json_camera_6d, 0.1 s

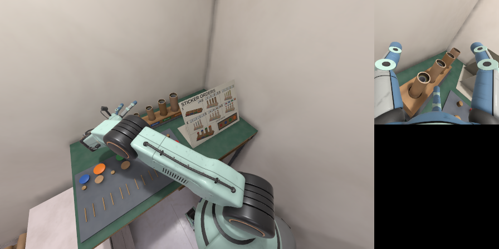R -323 -85 732, 45 -65 62, 89 38 -25, 142, tips 0 -83 147, 70 40 147, -71 41 147. Base. Camera 700, 0 -63 -77
{"arm": {"position": [-0.323, -0.085, 0.732], "rotation": [0.073, -0.662, -0.746, 0.891, 0.380, -0.250], "gripper": 0.142, "thumb": [0.000, -0.083, 0.147], "index": [0.070, 0.040, 0.147], "middle": [-0.071, 0.041, 0.147]}, "base": [0.000, 0.000, 0.000]}

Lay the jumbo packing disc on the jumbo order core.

{"arm": {"position": [-0.322, -0.083, 0.730], "rotation": [0.081, -0.664, -0.743, 0.888, 0.387, -0.248], "gripper": 0.142, "thumb": [0.000, -0.076, 0.147], "index": [0.065, 0.038, 0.147], "middle": [-0.066, 0.038, 0.147]}, "base": [0.000, 0.000, 0.000]}
